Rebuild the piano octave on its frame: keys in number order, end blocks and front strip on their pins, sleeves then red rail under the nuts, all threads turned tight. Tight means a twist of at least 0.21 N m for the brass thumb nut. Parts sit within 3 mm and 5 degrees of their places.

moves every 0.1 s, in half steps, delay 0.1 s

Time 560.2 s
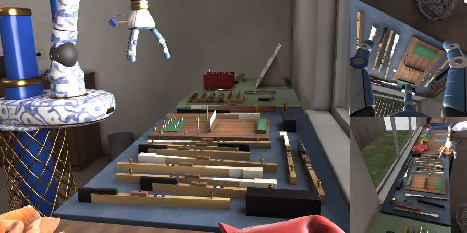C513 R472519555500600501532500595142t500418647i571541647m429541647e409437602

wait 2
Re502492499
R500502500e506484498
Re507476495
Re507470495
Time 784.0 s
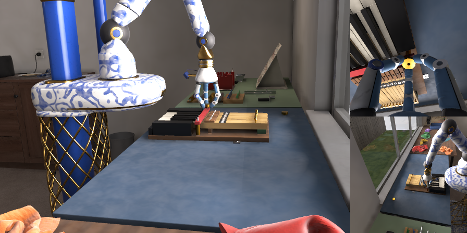C513 R528573606500600502591500541021t500481647i518509646m485509646e497436610

R502498499501614502500
R502498499501614502500
R500498500498614501500
R500498500498614501500t500515493i486492492
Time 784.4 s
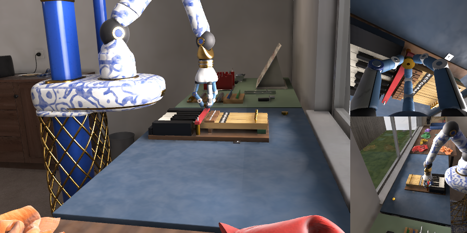C513 R528573606500600502592501460021t500481647i517508646m484508646e496437617

R503498501501614502500
R503498501500614500500e493516546
R502498499500616500500
R502498499500616500500
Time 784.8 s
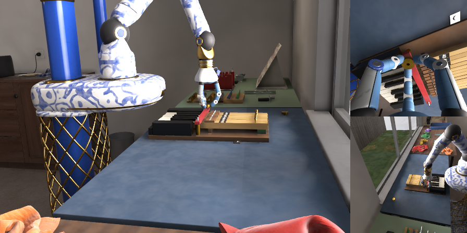C513 R528573606500600502532502405021t500481647i516509646m483508647e495440626

R502498499500614500500
R503498501498614501500e492522544
R502498499499614503500t500516493i488490493m515490491
R504498498501614502500
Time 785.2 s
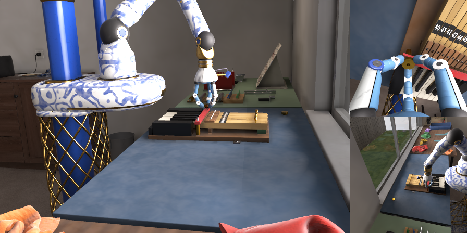C513 R528573606500600502451501413021t500482647i516510646m483508647e494443635

R504498498500614500500e492522534
R502498499498616501500t500511495i491491495m512491493
R502498499498616501500t500503498i497497498m504497498
R501498497500606500500t500499500i500500499m500499500
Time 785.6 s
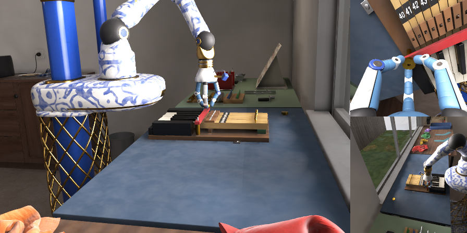C513 R528573606500600502402500478022t500483646i517511647m483510647e492448642

R501498497500568500500t500498500i500500499m498499500
Rt500497500i501500499m498499499
R499500498501504502500t500497500i501500500m498499499
R499500498t500495500i503501500m497501499
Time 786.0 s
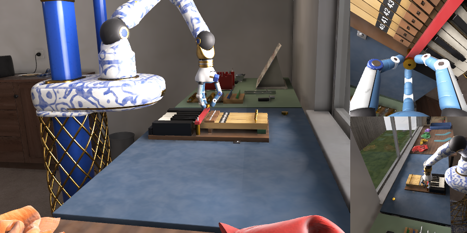C513 R529573606500600502402500519027t500480646i519512646m480510647e491450645

R500500500500500500500i504502500m497502500e499506507
Rt500497500i503501500m498502500e497504508
R498500501i501500500
Rt500499500m500501500
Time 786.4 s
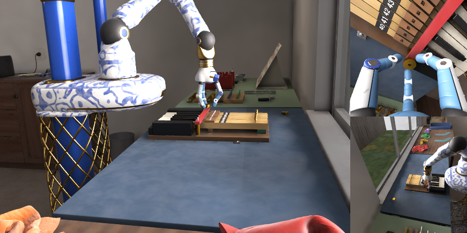C513 R529573606500600502402500519034t500476647i522513646m478512647e491451646

hold
Rm501500500
R497500499
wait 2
R500500500
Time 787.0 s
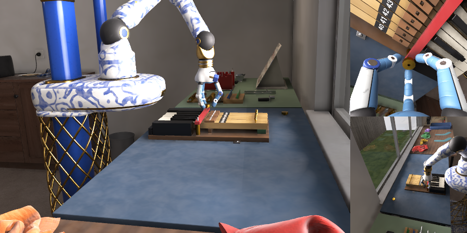C513 R528573606500600502402500519034t500475647i522513646m478512647e491451646

hold
R500498500500490500500t500497500i503501500m497502500
R498496501500470500500
R498496501500442500500
R500496500499410498500
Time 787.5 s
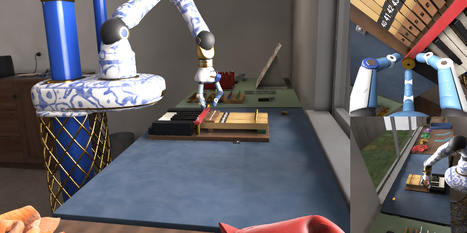C513 R528573606500600502400500504038t500473647i524513646m476514647e491450645

R501498497499390498500e504480474
R499498498499384498500
R500500500500382500500
R500500500500382500500
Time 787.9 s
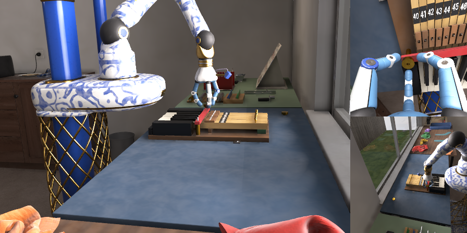C513 R528573606500600502426501432040t500472647i524514646m475514647e492446640

R500500500500382500500e505482465
R500498500501382497500
R500498500501382497500
R499500498500382500500e506484463
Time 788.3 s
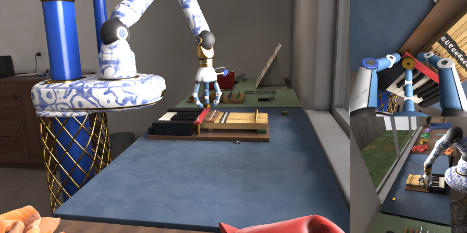C513 R528573606500600502503502400040t500472647i524514646m475514647e493441631

R500500500500382500500
R500500500500382500500
R500500500501382497500
R500500500501382497500e506490463
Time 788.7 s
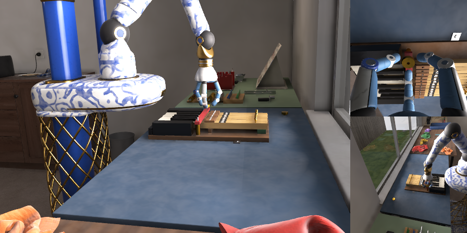C513 R528573606500600501578501437040t500472647i524514646m475514647e495438623

R500500500500384500500
R500500500500384500500
R500500500500382500500
R499498498501382497500
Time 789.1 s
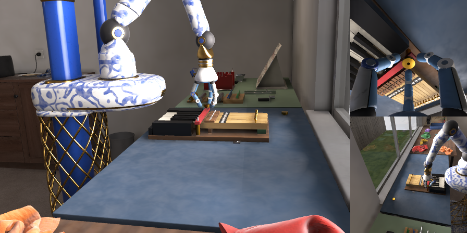C513 R528573606500600502598500518040t500472647i524514646m475514647e496436615

R500498500501382497500
R500500500500384500500
R500500500500384500500
R500500500499382498500
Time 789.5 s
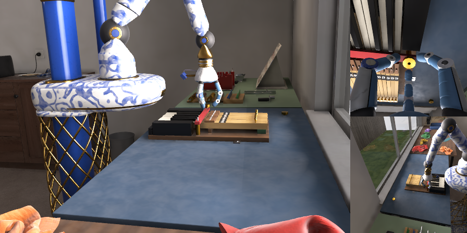C513 R528573606499600502551499586040t500472647i524514646m475514647e497435607

R500500500501384497500
R499500503499384498500
R500500500499384498500e502502473
R500500500500382500500
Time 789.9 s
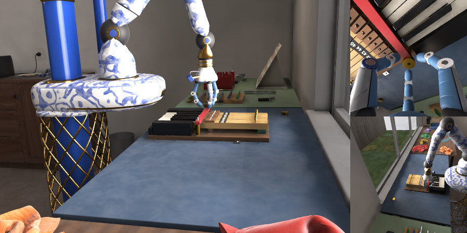C513 R528573606500600501468499595040t500472647i524514646m475514647e497435600

R500500500500382500500t500501500i499500500m501499500
R500500500501382497500t500505499i494497499m506497498
R498500501501384497500t500502500i498500500m502499500e501502467
R497500499502384499500t500503499i496498499m504498499
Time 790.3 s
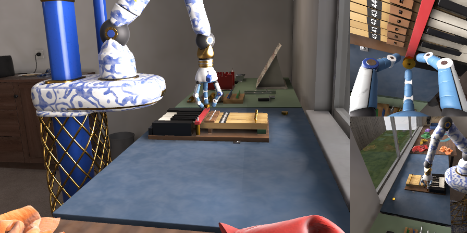C513 R528573606500600502407499538035t500474646i522512646m478513646e498435593

R500500500500408500500t500507498i492495497m509495497
R502500499499454498500t500500501i501500501m499500501
Rt500498501
R500498500i505503502m495503502
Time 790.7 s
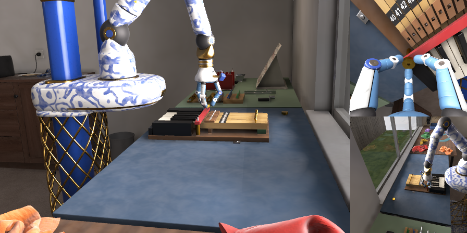C513 R528573606500600501401500486027t500478646i519511645m481511646e499436587

Ri502502501
Ri501501500m499501500
Rt500503500i497498500m503498500
Rt500509500i495497500m508495500
R498500501500504500500t500508500m507496500
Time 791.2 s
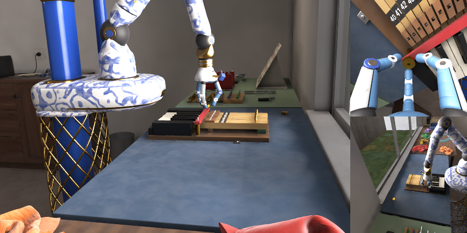C513 R528572606500600501401500487032t500476647i521512647m479512647e498436587

R498500501501510502500t500505500i495497500
R500500500501524502500t500500499i498499500m501500500
R500500500500560500500t500506497i493496496m507496496
R500500500500596500500t500511495i487494493m513492493e498494538
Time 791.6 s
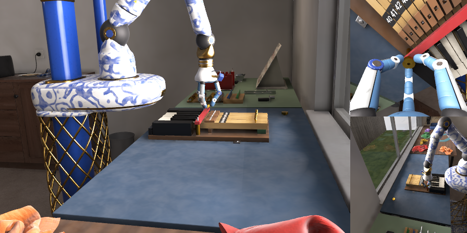C513 R528572606499600502400499500024t500480647i518510647m483511647e498436587

R500500500501616502500t500515494i482492491m517488490
R500500500499620503500t500514494
R500500500499620503500m515488491
R500498500499620503500
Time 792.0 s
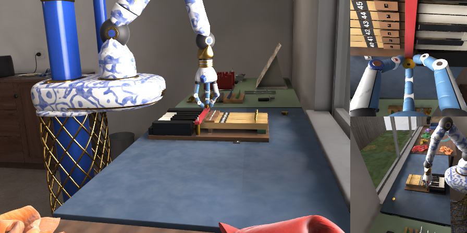C513 R528573606500600502433498574021t500482646i517509646m485510646e498435595

R500498500501618502500m515487491
R500498500500618500500
R500498500498620501500e495500541
R500498500499618503500
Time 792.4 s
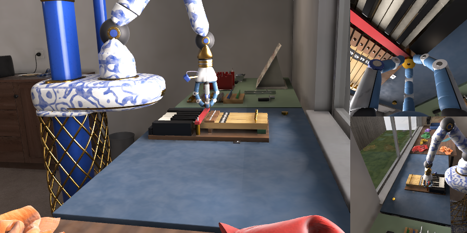C513 R528573606500600502513498599021t500482646i517509647m484510647e497435601

R502498499501618502500
R502498499501620502500e496504536
R500498500501620502500
R500498500500618500500
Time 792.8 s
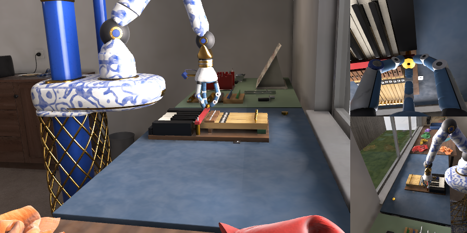C513 R528573606499600502584499554021t500482646i517509647m485510647e497435609

R499500498500618500500m514487491
R499498498501620502500
R501498497501620502500e494512548
R499498498499618503500
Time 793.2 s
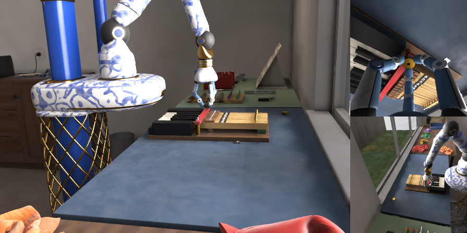C513 R528573606500600502595501470021t500482647i517509647m484509647e496436616

R499498498499618503500
R499498498500618500500
R499498498500620500500
R499498498500620500500
